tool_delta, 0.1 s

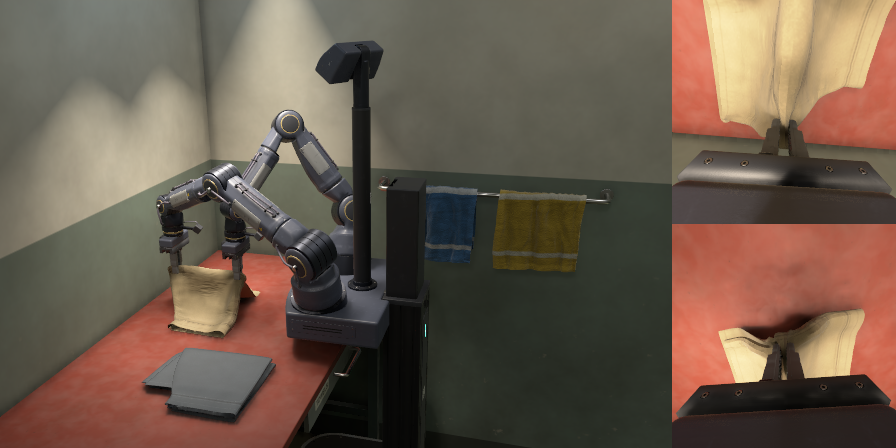R -327 815 1942, 0 100 0, -28 0 -96, 7. L -537 814 2004, 0 100 0, -28 0 -96, 11. Base. Camera 1768, -1 32 95, 100 2 0

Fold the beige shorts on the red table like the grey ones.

R502501472500500500501 L501500471500500500495
